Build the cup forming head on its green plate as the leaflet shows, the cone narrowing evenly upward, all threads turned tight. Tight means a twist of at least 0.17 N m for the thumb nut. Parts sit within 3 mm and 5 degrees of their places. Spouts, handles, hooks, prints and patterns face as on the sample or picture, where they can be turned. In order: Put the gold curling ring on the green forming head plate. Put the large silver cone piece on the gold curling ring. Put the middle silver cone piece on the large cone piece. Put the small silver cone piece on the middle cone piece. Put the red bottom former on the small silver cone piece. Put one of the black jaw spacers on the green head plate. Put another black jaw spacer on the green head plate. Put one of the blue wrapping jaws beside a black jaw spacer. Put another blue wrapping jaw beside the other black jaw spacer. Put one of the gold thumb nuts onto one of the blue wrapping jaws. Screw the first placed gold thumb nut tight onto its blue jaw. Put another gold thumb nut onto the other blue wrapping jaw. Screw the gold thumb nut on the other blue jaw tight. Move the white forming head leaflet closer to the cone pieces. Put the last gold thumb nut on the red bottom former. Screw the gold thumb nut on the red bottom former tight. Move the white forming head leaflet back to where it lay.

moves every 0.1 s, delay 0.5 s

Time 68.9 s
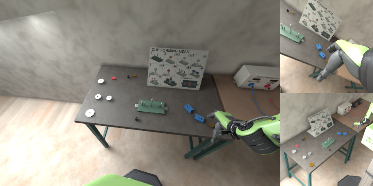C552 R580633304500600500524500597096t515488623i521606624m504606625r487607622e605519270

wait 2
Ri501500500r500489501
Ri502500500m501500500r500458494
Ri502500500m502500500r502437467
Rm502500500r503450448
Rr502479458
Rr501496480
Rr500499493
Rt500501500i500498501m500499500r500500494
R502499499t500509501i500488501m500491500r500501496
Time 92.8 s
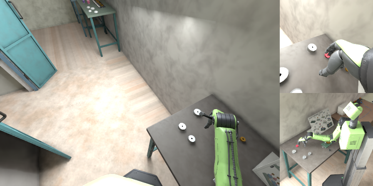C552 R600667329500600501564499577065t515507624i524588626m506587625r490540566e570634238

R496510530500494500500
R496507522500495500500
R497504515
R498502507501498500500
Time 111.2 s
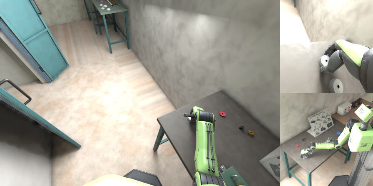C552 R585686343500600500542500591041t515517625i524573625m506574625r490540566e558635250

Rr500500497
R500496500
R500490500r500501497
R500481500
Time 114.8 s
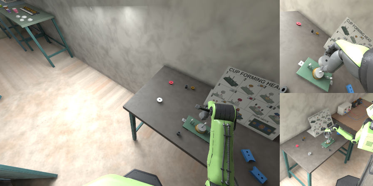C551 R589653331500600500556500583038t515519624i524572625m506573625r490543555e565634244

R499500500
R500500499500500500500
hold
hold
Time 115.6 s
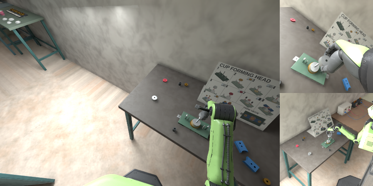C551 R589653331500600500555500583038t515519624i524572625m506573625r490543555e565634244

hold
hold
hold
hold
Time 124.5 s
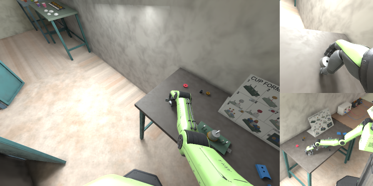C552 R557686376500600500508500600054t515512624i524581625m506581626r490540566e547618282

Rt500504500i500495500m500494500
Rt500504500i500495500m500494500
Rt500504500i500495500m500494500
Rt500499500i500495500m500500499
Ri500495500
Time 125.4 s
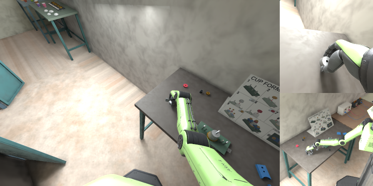C552 R557686376500600500508500600036t515519625i524569625m506571626r490540566e547618282

Rt500513498i500494499m500493498r500500497
Rt500515497i499493498m500492497r500500497
hold
Rr500500497
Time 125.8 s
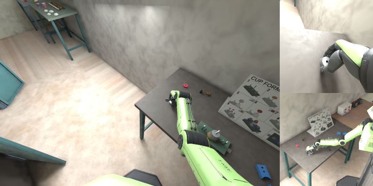C552 R557686376500600500508500600035t515519624i523568625m506571625r490540565e547618282

R500497500i500495499
R500491500r500501497
R500481500
R500470500500499500500
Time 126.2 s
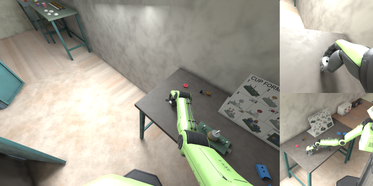C552 R557686376500600500508500600033t515520624i523567625m506570625r490540561e547618282

R503462498500500500500t500516497i499494499m500491498r500501498
R509460495499502501500t501518496i499493498m499490497
R521466487498507501500t501520496i498492498m499489497r500501499
R532476477497512502500t501521495i498491497
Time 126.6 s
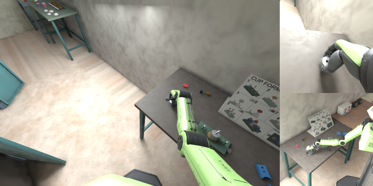C552 R557683376500600500508500600033t515520624i524567625m506570625r490541558e547619280

R539488467497516502500m500489496
R541495464497517502500
R541499462497518501500
R540500462498518501500
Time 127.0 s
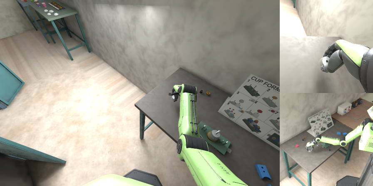C552 R561668373499600499512501599033t515521624i524567625m506570625r490542556e548622278

R539499460498518500500
R538497458498518500500
R535494456499518499500
R533491455499518499500
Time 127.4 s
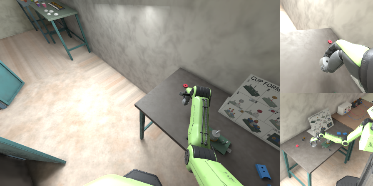C552 R577664359496600496535505594033t515521625i523567625m506570625r490543556e556627268

R530488454500518498500
R528486454501518497500
R524485455501517497500
R519484459501515497500
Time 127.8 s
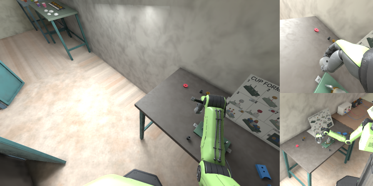C552 R592663342494600496558507581033t515521625i523567625m506570625r490543556e565631254

R513485467501512497500
R509488477501508498500
R505493486500505498500
hold
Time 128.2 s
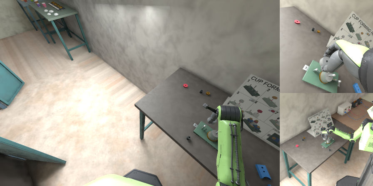C552 R604658323497600498577504564033t515521625i523567625m506570625r490543556e576632238

Rt500520495i500492498m500489496
hold
hold
R500499500
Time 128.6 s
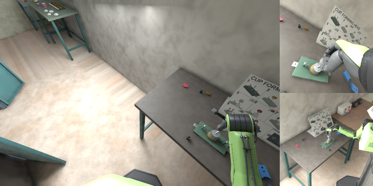C552 R608653313500600500584500554033t515521625i523567625m506570625r490543556e582630229

hold
hold
hold
R499506502500499500500
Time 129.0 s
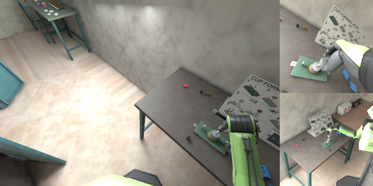C552 R608653312500600500585500553033t515521624i524567625m506570625r490543556e582629229

R499512503500497500500
R499515503500497500500
R500513502500497500500
R500510501500498500500
R500509500500498500500
R499510500501498500500
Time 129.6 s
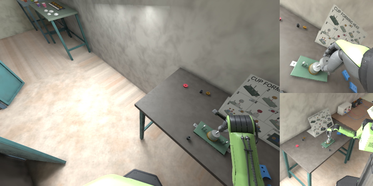C552 R608655313500600500584500555032t515521624i525567625m506570625r490543556e581630229

R499512500500498500500
R500517500500497500500
R500521500500496500500
R500519500500496500500
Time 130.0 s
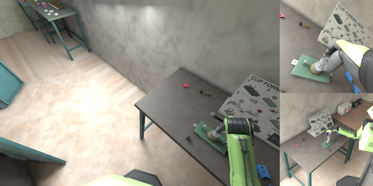C552 R608660314500600500582500558033t515521624i525566625m506570625r490543556e580631228

R500514500500497500500
R500507500
hold
hold
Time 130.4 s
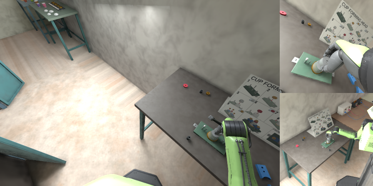C552 R608667314500600500579500561033t515521624i525566625m506570625r490543556e578631226

R500501500t500516497i499495499m500491497
Rt500505499i500498500m500497499
Rt500499500i500501500m500501500
Rt500498500i500502500m500502500
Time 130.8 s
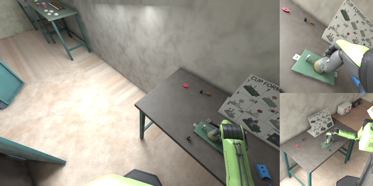C552 R608670314500600500578500563033t515520624i525566625m506570625r490543556e577632225

Rt500497500i500503500m500503500
Rt500496500i500504500m500504500
Rt500494500i500510500m500507500r500499504
Rt500497500i499509500r500499505
Ri499507500r500499505
Rr500499505
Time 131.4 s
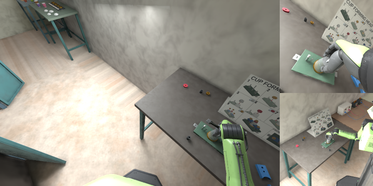C552 R608671314500600500578500563038t515518625i525569625m506573625r490543556e577632225

Rr500499505
hold
hold
R500493500500501500500
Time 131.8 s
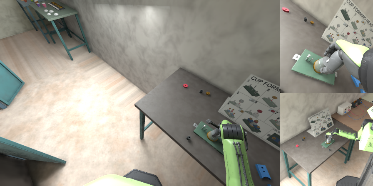C552 R608671314500600500578500563050t515513625i524578625m506579625r490541561e577632225

R500487500500502500500
R500484500500503500500
R500486500
R500491500500501500500
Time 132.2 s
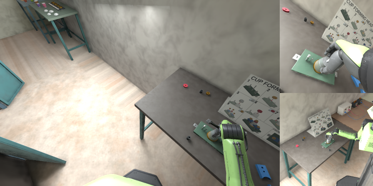C552 R608671314500600500578500563051t515513624i524579625m506579625r490540566e577632225

hold
hold
hold
B504500503
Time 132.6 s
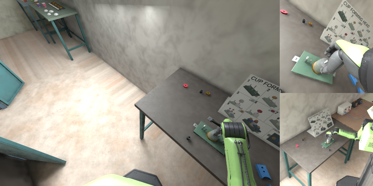C552 R608665314500600500580500561051t515513624i524579625m506579625r490540566e579631226

B514500511
B529501523
R500501504 B543501535
R500502506 B554502543
B560503547
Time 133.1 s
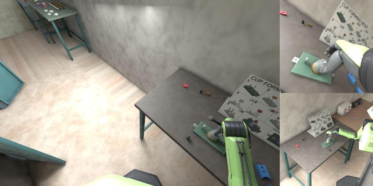C551 R608664314500600500580500560051t515513624i524579625m506579625r490540566e579631227

B562503549
B558502544
B550502538
B539501530
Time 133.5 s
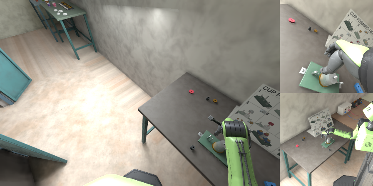C551 R608664314500600500580500560051t515513624i524579625m506579625r490540566e579631227

B525501519
R500498496
hold
R499498496501500500500
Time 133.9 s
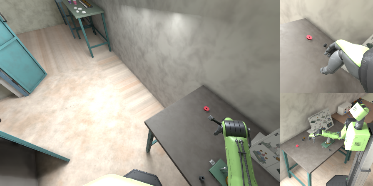C552 R608665313500600499580501560051t515513624i524579625m506579625r490540566e578631225

hold
hold
hold
R500500500
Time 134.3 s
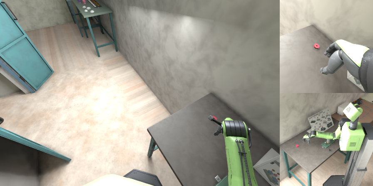C552 R608664313500600499580500560051t515513624i524579625m506579625r490540566e579631226

hold
hold
hold
R504503507t500502500i500499500m500499500
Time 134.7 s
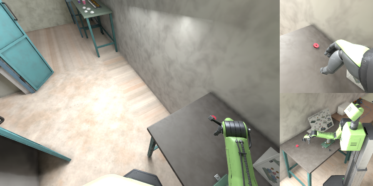C552 R608665313500600500580500560051t515513624i524579625m506579625r490540566e579631226

R509507514500499500500t500505500i500498500m500498500
R516512524500498500500t500501500i500500501m500499500
R521515533500497500500i500499500
R523517540500497500500t500499500
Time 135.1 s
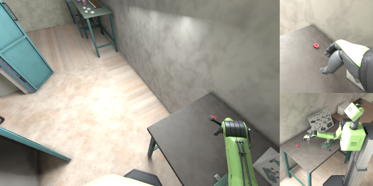C552 R608664314500600500580500560051t515513624i524579625m506579625r490540566e579631226

R523518542500496500500
R520516539500496500500
R515513533501496500500
R510508524501496499500
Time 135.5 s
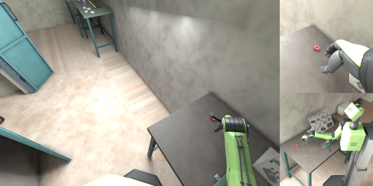C551 R614669323500600500578500562048t515516625i524579626m506578625r490540566e579631236

R506505516
R503502508
hold
R500499500500500500500
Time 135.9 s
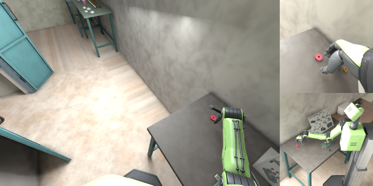C552 R622676339499600499575501566048t515515625i524578625m506578625r490540566e578626253

hold
hold
R500500500
R500501500
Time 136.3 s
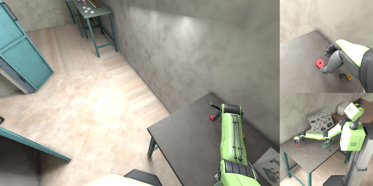C552 R623677343500600500573500568048t515515625i524578625m506578625r490540566e579624257

R500505501500499500500
R499511502501498500500
R499517503501497500500
R499520502500497500500
R500518501500498500500
R500514500500499500500
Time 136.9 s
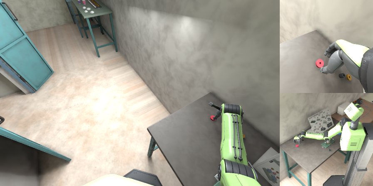C552 R623677343500600500573500568048t515515625i524578625m506578625r490540566e578624258

R500507500500499500500
R499502500
hold
hold
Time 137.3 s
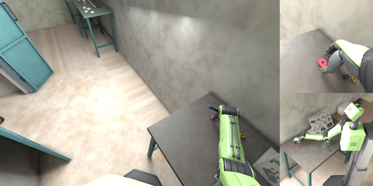C552 R623684344500600500571500571048t515515625i524578625m506578625r490540566e577624260

R500500500
hold
Rt500504500i500496500m500496500
Rt500505500i500495500m500495500
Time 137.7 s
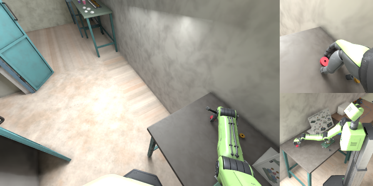C552 R623687344500600500570500571048t515515625i524578625m506578625r490540566e577624260

Rt500505500m500495500
Rt500505500i500495500m500495500
Rt500505500i500496500m500495500
Rt500505500i500496500m500495500
Rt500505500i500496500m500495500
Rt500501500i500496500m500499500
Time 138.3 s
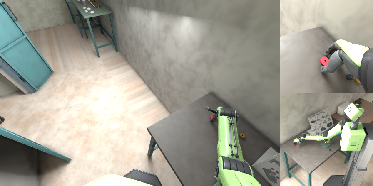C552 R623687344500600500570500571039t515519625i524573625m506574625r490540566e577624260

Rt500503499i499500500
Rt501510498i499498499m500496498r500500499
Rt501517496i499494498m500492497r500500497
Rt502520495i499491498m500490497
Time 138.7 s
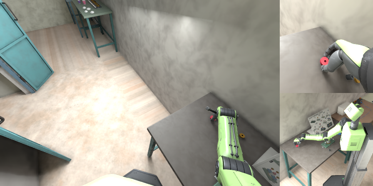C552 R623687344500600500570500571031t515522625i524569625m506569626r490540566e577624260

Rr500500497
Rr500500497
hold
Rt501519495r500500497
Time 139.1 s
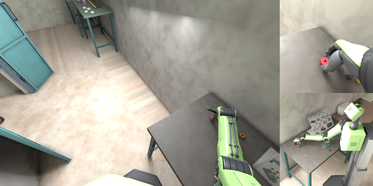C552 R623687344500600500570500571029t515524624i523568625m506568625r490541564e577624260

hold
R500499500r500501497
R500494500500501500500
R500486500
